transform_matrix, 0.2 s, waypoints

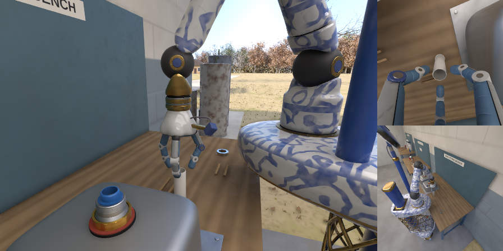R 253 313 115, 0 0 -100, 37 93 0, 48, tips 0 -32 146, 27 16 146, -28 16 146. Base. Camera -91 616 349, 69 -67 -27, -70 -72 0
matrix: -0.931 0.366 0.000 0.253 0.366 0.931 -0.003 0.313 -0.002 -0.003 -1.000 0.115; gripper: 0.048; thumb: 0.000 -0.032 0.146; index: 0.027 0.016 0.146; middle: -0.028 0.016 0.146
base: 0.000 0.000 0.000

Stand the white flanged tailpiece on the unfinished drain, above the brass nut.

matrix: -0.930 0.367 0.001 0.253 0.367 0.930 -0.001 0.312 -0.002 0.000 -1.000 0.080; thumb: 0.000 -0.033 0.147; index: 0.028 0.016 0.146
